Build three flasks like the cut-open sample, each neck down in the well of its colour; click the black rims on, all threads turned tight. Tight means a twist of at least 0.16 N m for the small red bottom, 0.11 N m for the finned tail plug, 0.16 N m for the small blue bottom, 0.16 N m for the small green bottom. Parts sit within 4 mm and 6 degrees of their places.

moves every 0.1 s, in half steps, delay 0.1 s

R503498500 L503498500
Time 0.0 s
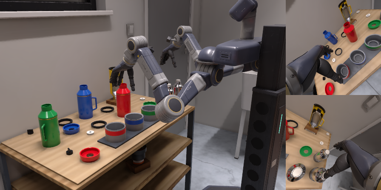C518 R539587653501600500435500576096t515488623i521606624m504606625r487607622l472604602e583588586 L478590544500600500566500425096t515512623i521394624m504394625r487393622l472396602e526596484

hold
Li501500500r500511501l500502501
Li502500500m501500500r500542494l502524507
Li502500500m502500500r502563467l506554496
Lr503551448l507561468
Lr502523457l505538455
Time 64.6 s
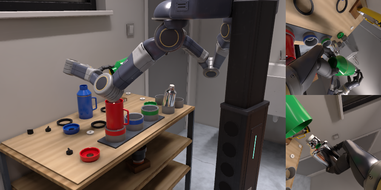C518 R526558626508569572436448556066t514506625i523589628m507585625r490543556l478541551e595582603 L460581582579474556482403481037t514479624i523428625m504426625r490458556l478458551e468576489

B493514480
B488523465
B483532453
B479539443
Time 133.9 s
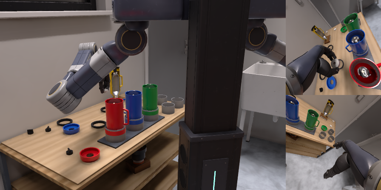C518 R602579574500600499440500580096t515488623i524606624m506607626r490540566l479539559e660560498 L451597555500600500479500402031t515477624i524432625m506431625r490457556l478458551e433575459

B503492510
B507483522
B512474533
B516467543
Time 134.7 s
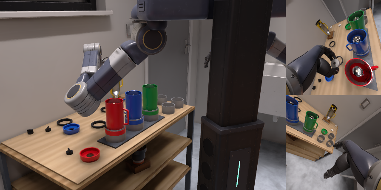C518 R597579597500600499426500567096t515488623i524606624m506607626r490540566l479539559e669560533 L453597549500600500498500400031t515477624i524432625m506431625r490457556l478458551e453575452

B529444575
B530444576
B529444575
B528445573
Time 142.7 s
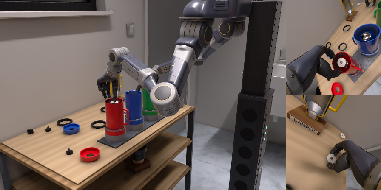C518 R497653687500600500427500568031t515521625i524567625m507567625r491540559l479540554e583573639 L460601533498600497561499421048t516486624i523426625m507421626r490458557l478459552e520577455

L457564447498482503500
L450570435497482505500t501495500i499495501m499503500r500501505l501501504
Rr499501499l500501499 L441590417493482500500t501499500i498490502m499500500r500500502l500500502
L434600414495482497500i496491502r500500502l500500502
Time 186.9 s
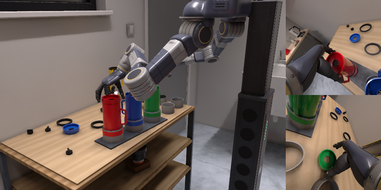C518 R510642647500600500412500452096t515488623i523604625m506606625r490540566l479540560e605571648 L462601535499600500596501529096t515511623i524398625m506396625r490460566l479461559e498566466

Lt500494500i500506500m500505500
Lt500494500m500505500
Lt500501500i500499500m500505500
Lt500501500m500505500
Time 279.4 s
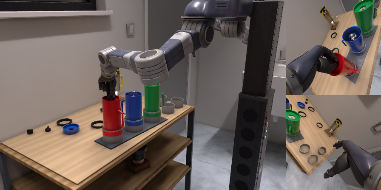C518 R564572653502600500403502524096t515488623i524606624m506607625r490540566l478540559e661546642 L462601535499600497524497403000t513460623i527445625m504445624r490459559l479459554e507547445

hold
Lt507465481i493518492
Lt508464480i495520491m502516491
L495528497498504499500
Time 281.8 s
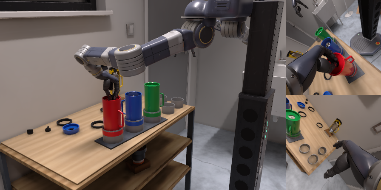C518 R564572653502600500403502524096t515488623i524606624m506607625r490540566l478540559e661546642 L462601535499600497426497433000t515459623i525442626m506447624r490457556l478458551e489545464

L498530499498556499500
L498530499498554499500e476494547
L500530500498534499500
L501528498500512500500
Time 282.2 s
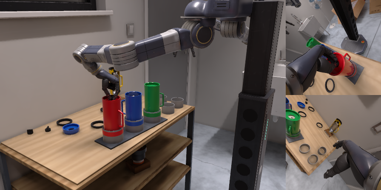C518 R564572653502600500403502524096t515488623i524606624m506607625r490540566l478540559e661546642 L462601535499600496405498469000t515459623i525442626m506447624r490457556l478458551e484543474

hold
hold
hold
L500510500t504469484i496517493m499513493
L501496498t501494498i499503499m500503499
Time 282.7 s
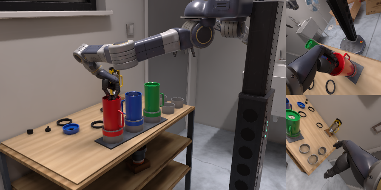C518 R564572653502600500403502524096t515488623i524606624m506607625r490540566l478540559e661546642 L462601535499600497404498471000t515459623i525442626m506447624r490457556l478458551e483542475

L501492498t500501500i500499500m499499500
L504494498500496500500t499502500i499497500m498498500
L506494499500466503500t499503499i500496499m499497499
L504496498500438503500t499504500i500496500m499496500r500501501l500501501e526508450
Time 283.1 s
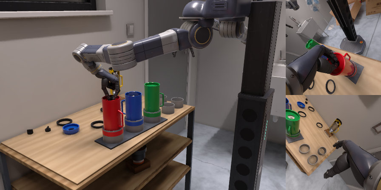C518 R563572653503600500403502524096t515488623i524606624m506607625r490540566l478540559e661546642 L462601535499600496405498470005t516462624i525440626m507444624r490457556l478458551e483542474

L502500497502454501500t499505500i499498500m499495501r500502504l500500503
L501504498i499500500m500497501r500501503l500501504
Lt500502501r500501507
Ll501502504
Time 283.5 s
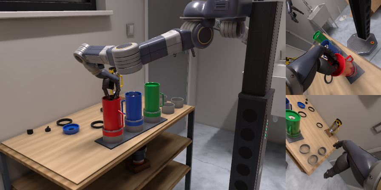C518 R564572653502600501403502524096t515488623i524606624m506607625r490540566l478540559e662546642 L462600535499600497418497443014t515467624i524437626m506439625r490459559l478459554e487544467

Li500501500
Lm500499500r500500502l501501503
hold
Lr500500501l500500502
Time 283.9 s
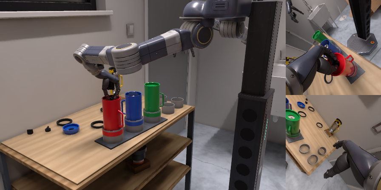C518 R564572653502600500403502524096t515488623i524606624m506607625r490540566l478540559e662546642 L462601535499600497418497443014t515468624i524438625m507439625r490460565l478461558e487544467

Lt500497500i500503500m500502501
Lt500495500i500505500m500504501
Lt500495500i500506500m500505500
Lt500495500i499506500m500506500l501500500
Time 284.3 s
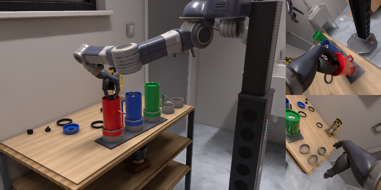C518 R564572653502600500403502524096t515488623i524606624m506607625r490540566l478540559e662546642 L462601535499600497418497443010t515466625i524441626m507440626r490460566l478461560e487544467

Lt500499500i499506500m500506500
Lt500495498i499503499m499503499
Lt503474488i497511494m499511493r500500498l500500498
Lt506456474i495519489m498519487r500500497l500500497
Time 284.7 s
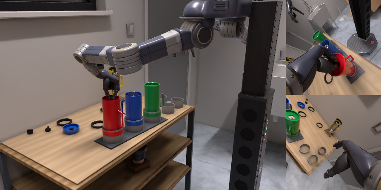C518 R564572653502600500403502524096t515488623i524606624m506607625r490540566l478540559e662546642 L462600535499600497418497443003t515464625i524447626m507445626r490460566l479461560e487544467

Lt508452466i495524486m498523484l501500497
Lt508453468r500500497l501499497
Lm498524485r500500497
L503512500t509454468l500500498
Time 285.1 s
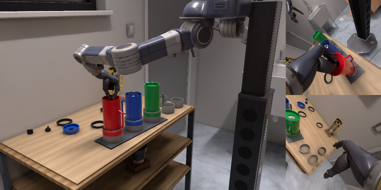C518 R564572653502600500403502524096t515488623i524606624m506607625r490540566l478540559e662546642 L462601535499600497418497443000t515460623i523447625m506445625r490460563l479461556e487544467

L501526498i495525486r500500497l500500498
L501530498
Lt509453467r500499497l500499498
L498530499
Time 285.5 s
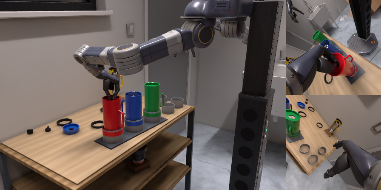C518 R565572653502600501403502524096t515488623i524606624m506607625r490540566l478540559e661546642 L463601535499600497418498443000t515461624i523448624m506446624r490460559l479460554e487545467

hold
Lm498522485r500499499l500499499
L500530497498512499500
L500530497498550499500
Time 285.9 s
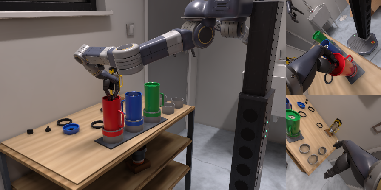C518 R564572653502600500403502524096t515488623i524606624m506607625r490540566l478540559e661546642 L462601535499600497418498443000t515461624i523448624m506446624r490459557l478459552e487545467

L500530497498584499500r500499499l500499499e465488571
L498530499497596498500e466482579
L500530500497586498500e475484570
L500530497498550499500e487490540
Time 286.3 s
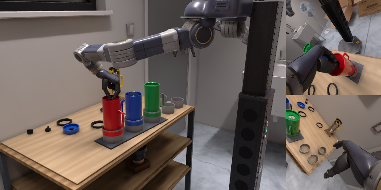C518 R564572653502600500403502524096t515488623i524606624m506607625r490540566l478540559e661546642 L462601535499600497400499492000t517461624i523447625m506448623r490458556l478458551e481541480

hold
hold
hold
hold
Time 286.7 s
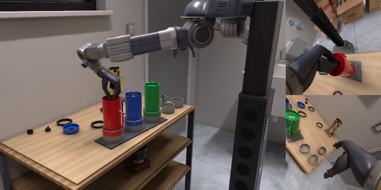C518 R564572653502600500403502524096t515488623i524606624m506607625r490540566l478540559e661546642 L463601535499600496401499513000t519461624i522446625m506450623r490458556l478458551e479538484

L500530497500532500500e494494523
L500530497501562498500e487478542
L498530496500570497500e491486540
L498530496500566497500e492486539
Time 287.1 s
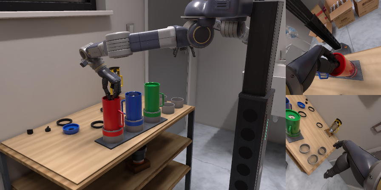C518 R564572653502600500403502524096t515488623i524606624m506607625r490540566l478540559e661546642 L463601535499600496406500535000t520461624i522446625m506450623r490458556l478458551e478534489

L498530496501542498500m498516489e495490524
L496530495501516498500
hold
hold
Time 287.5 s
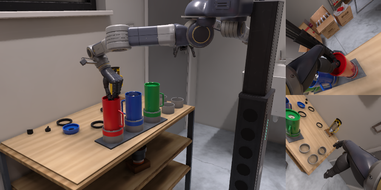C518 R565572654502600500403502524096t515488623i524606624m506607625r490540566l478540559e661546642 L463601535499600496421502562000t524461623i522445625m506455620r490458556l478458551e477530493

hold
hold
hold
hold
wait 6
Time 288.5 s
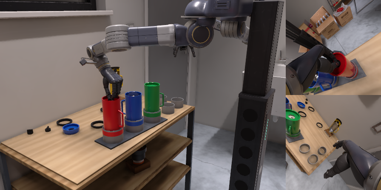C518 R565572653502600500403502524096t515488623i524606624m506607625r490540566l478540559e661546642 L463601535499600496421502562000t524461623i522445625m506455620r490458556l478458551e477530494

hold
hold
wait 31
L495516497t499464480i497519491m499509494
L495504497t499489496i499506498m500503498e500488500
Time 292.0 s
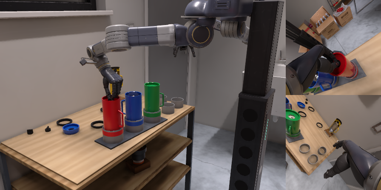C518 R565572653502600500403502524096t515488623i524606624m506607625r490540566l478540559e661546642 L463601535499600496422502562000t524461623i522445625m506455620r490458556l478458551e477530494

L496502495t500501500i499499500m500499500
L501502496t499502500i499498500m500498500
L502502497t500503500i499497500m500497500
L502498497t499504500i500496500m500494501
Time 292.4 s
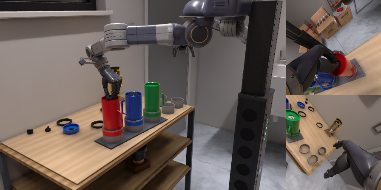C518 R564572653502600500403502524096t515488623i524606624m506607625r490540566l478540559e661545641 L462601535500600496422502562000t524463624i522443625m506453621r490458556l478458551e477528493

Re500500503 L501474498t495510500i501489500m500485503r500502503l500500503e500474500
L501452498500500503500t493509501i502488500m500485504r500502506l500501504e500460500
L504466501501492506500t493505501m500488503r500502505l501503506
L507490500500484510500i501500500l500502503
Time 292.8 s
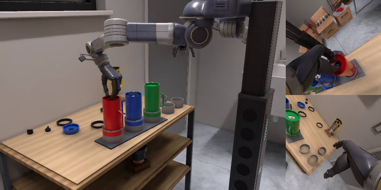C518 R564572653502600500403502524096t515488623i524606624m506607625r490540566l478540559e662545641 L462596535498600496422501562020t520472624i523433625m506440623r490459559l478458553e477523493

L510504500500476514500r500500502
L510506503498470516500t499500499r500500502l500500502
L510506503501468516500m500499500
L510504503501468516500i500501500r500500503l501501503e504496481
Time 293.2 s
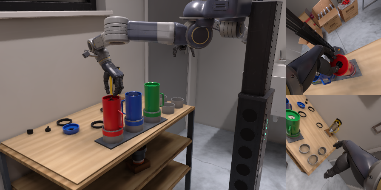C518 R564572653502600500403502524096t515488623i524606624m506607625r490540566l478540559e662545641 L463595536489599495412493548024t516473625i524433625m506435625r490460563l478460557e478523489

L508500503501468516500t499500500l501500501e504488483
L508498503502466514500l501500501
L508498503504466512500
L508496503505466511500
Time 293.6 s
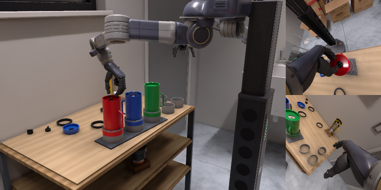C518 R564572653502600500403502524096t515488623i524606624m506607625r490540566l478540559e662545641 L465595536479597492405482524024t515473624i524434625m506434625r490460566l479461559e479521484

L507494505506466509500
L507492505506466509500
L507490505507466507500
L505488503507464507500
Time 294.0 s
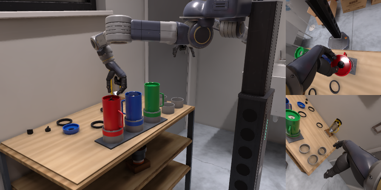C518 R564572653502600500403502524096t515488623i524606624m506607625r490540566l478540559e662545641 L466594538474596489404474497024t515473624i524434625m506434625r490460566l479461559e480521478

L503488502507464505500
L505486503508466503500
L505486503509466501500
L504484505509466501500
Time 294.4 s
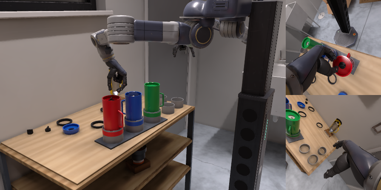C518 R564572653502600500403502524096t515488623i524606624m506607625r490540566l478540559e662545641 L466591539474596487409471470024t515473624i524434625m506434625r490460566l479461559e483521472

L504482505510464500500e514494473
L503480502510464497500e513490478
L502480501510466497500
L503482502510466497500
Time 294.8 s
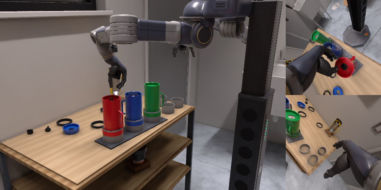C518 R564572653502600500403502524096t515488623i524606624m506607625r490540566l478540559e662545641 L467588540477596487419474447024t515473624i524434625m506434625r490460566l479461559e486520466

L503482502511466495500
L500480503510466493500
L500480500511466491500e514498480
L498482499511468491500
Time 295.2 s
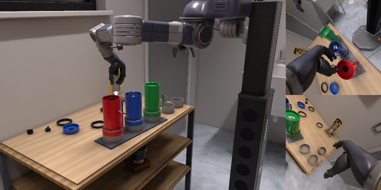C518 R564572653502600500403502524096t515488623i524606624m506607625r490540566l478540559e662545642 L467583541485598489438482424024t515473624i524434625m506434625r490460566l479461559e489520460

L498484496511468491500
L498484496511468488500
L496486495510472490500
L496490495507478493500
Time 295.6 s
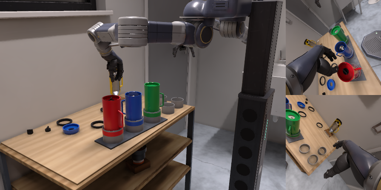C518 R564572653502600500403502524096t515488623i524606624m506607625r490540566l478540559e662545641 L467579541495600495458494409024t515473624i524434625m506434625r490460566l479461559e494521455

L500494497503488495500
hold
hold
hold
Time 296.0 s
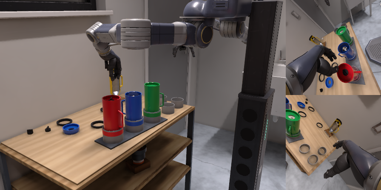C518 R564572653502600500403502524096t515488623i524606624m506607625r490540566l478540559e662545641 L466578540500600498468498405024t515473624i524434625m506434625r490460566l479461559e495522452

hold
B500499502
B499497509
B497494520
B495490532
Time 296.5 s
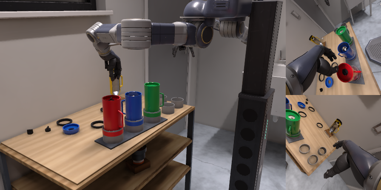C518 R563572653502600501403502523096t515488623i524606624m506607625r490540566l478540559e661545643 L467578539500600498469498405024t515473624i524434625m506434625r490460566l479461559e497522452

B494486542
B494483551
B493480559
B492478565
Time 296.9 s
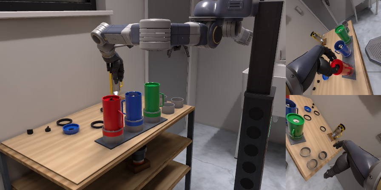C518 R553572651502600501401502511096t515488623i524606624m506607625r490540566l478540559e652545653 L472578526500600498481498402024t515473624i524434625m506434625r490460566l479461559e513522443

B492477570
B492476574
B491475576
B491475576
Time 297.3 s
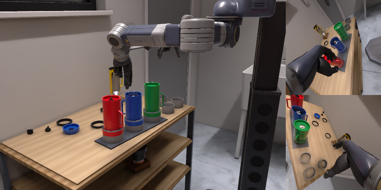C518 R538572645502600501401502489096t515488623i524606624m506607625r490540566l478540559e634545668 L485578506500600498503498400024t515473624i524434625m506434625r490460566l479461559e543522433

B492475575
B492476572
B492478567
B493480561
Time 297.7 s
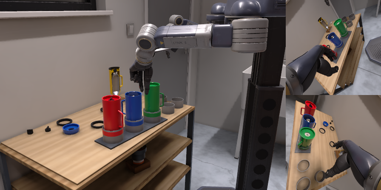C518 R523572636502600502406502466096t515488623i524606624m506607625r490540566l478540559e611545680 L504578488501600498526498403024t515473624i524434625m506434625r490460566l479461559e577522430

B494482554
B494485545
B495489535
B497492524
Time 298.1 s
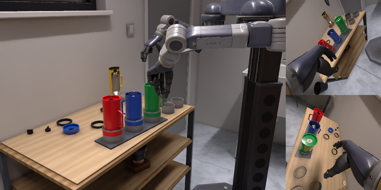C518 R513572626502600502413502451096t515488623i524606624m506607625r490540566l478540559e592545685 L520578478501600498542498409024t515473624i524434625m506434625r490460566l479461559e601522433

B498496513
hold
hold
hold
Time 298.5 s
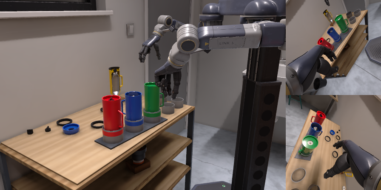C518 R511572624501600502415502447096t515488623i524606624m506607625r490540566l478540559e587545686 L525578475501600498546498411024t515473624i524434625m506434625r490460566l479461559e608522435

hold
hold
hold
R502502501 L502502501
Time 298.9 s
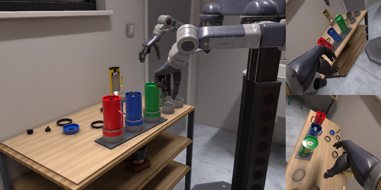C518 R511572623501600502415502447096t515488623i524606624m506607625r490540566l478540559e587545686 L525578475501600498546498411024t515473624i524434625m506434625r490460566l479461559e608522435

R503512500e497512500 L502512501e497514500
R503528500e497530500 L503528500e497530500
R502542501e498542499 L503542500e498542499
R502550501e501548498 L502550501e498548499
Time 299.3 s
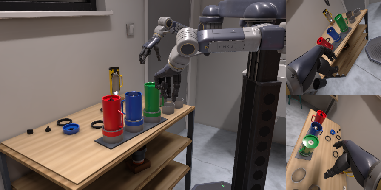C518 R511576623501600502415502447096t515488623i524606624m506607625r490540566l478540559e588549686 L525582475501600498546498411024t515473624i524434625m506434625r490460566l479461559e608526435

R502550501e501548498 L502548501e497548500
R503544500e498544499 L502542501e497544500
R503538500e497540500 L503538500e497540500
R502536501e497538500 L503536500e500540500
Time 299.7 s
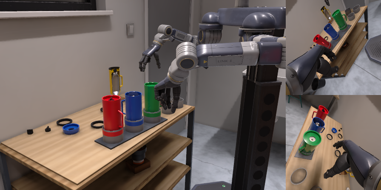C518 R511587623501600502415502447096t515488623i524606624m506607625r490540566l478540559e588559685 L525593475501600498546498411024t515473624i524434625m506434625r490460566l479461559e608536435

R502526501e496530502 L503528500e500534500
R502512501e496516502 L502512501
hold
hold
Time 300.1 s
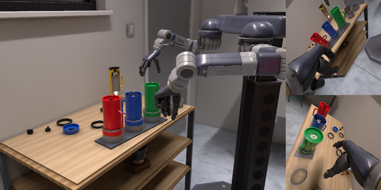C518 R511593623501600502415502447096t515488623i524606624m506607625r490540566l478540559e587566686 L525599475501600498546498411024t515473624i524434625m506434625r490460566l479461559e608543435

hold
R503500500
hold
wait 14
R472520505497500498500
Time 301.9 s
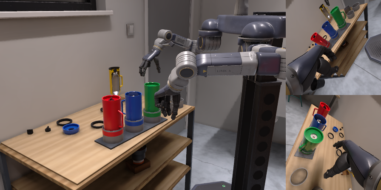C518 R511593623501600502415502447096t515488623i524606624m506607625r490540566l478540559e587566686 L525598475501600498546498411024t515473624i524434625m506434625r490460566l479461559e608543435

R440544509496500495500
R423556512497502493500
R419558514498504496500e447518485
R419560514498504499500e447516482
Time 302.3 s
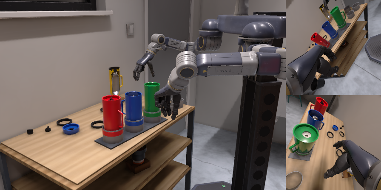C518 R500601625505600500415504447096t515488623i524606624m506607625r490540566l478540559e580569684 L525598475501600498546498411024t515473624i524434625m506434625r490460566l479461559e608543435

R419558514497504500500e445516478
R416558514499506502500
R416560514500506503500
R416560514500506503500
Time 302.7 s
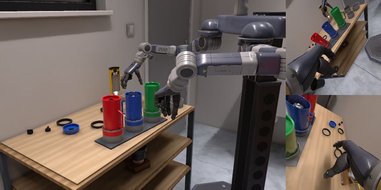C518 R481614628507600498414505450096t515488623i524606624m506607625r490540566l478540559e568573679 L525598475501600498546498411024t515473624i524434625m506434625r490460566l479461559e608543435

R417558513500508503500
R417558513500508503500e442510461
R416558514502508504500e442508457
R418558515503510507500e443510449
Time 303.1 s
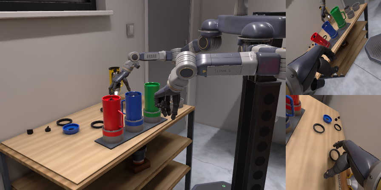C518 R462628631506600498411505454096t515488623i524606624m506607625r490540566l478540559e555577671 L525598475501600498546498411024t515473624i524434625m506434625r490460566l479461559e608543435

R422558513503512507500e446512445
R433554511503514510500e454512448
R450546509503512510500
R474524506501508506500
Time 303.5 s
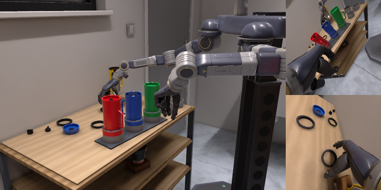C518 R447640634503600499408503461096t515488623i524606624m506607625r490540566l478540559e543579660 L525599475501600498546498411024t515473624i524434625m506434625r490460566l479461559e608543435

R493506503500504503500
hold
hold
hold
